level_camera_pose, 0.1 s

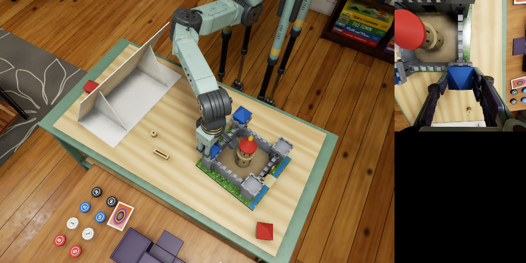R 40 834 394, 0 100 0, -65 0 -76, 48. Base. Camera 985, 0 88 48, 100 0 0
R510708348500600500435500424048 B500500500

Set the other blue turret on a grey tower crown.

R510709348500600500435501424063
